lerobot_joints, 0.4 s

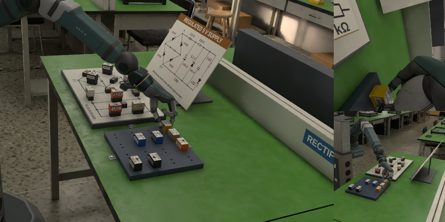R joints 107 49 74 9 -49, -173 -715 23, -53 -19 -83, 34 -94 -1, 9, tips 15 30 124, 15 64 125, 6 44 73. Torso joints 529. Base. Camera -1383 -559 664, 89 -11 -44, -8 -99 10
{"j1.pos": 106.9, "j2.pos": 49.4, "j3.pos": 73.6, "j4.pos": 8.6, "j5.pos": -48.7, "grip.pos": 9, "thumb_x.pos": 15.4, "thumb_y.pos": 30.1, "thumb_z.pos": 123.8, "index_x.pos": 15.5, "index_y.pos": 64.0, "index_z.pos": 124.9, "middle_x.pos": 6.4, "middle_y.pos": 43.6, "middle_z.pos": 73.5, "t1.pos": 528.6, "forward.pos": 0.0, "left.pos": 0.0, "turn_left.pos": 0.0}

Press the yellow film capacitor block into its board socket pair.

{"j1.pos": 106.9, "j2.pos": 47.3, "j3.pos": 73.0, "j4.pos": 11.3, "j5.pos": -48.7, "grip.pos": 0, "thumb_x.pos": 20.6, "thumb_y.pos": 69.0, "thumb_z.pos": 104.5, "index_x.pos": 23.3, "index_y.pos": 26.5, "index_z.pos": 104.7, "middle_x.pos": 6.5, "middle_y.pos": 43.7, "middle_z.pos": 69.2, "t1.pos": 528.6, "forward.pos": 0.0, "left.pos": 0.0, "turn_left.pos": 0.0}
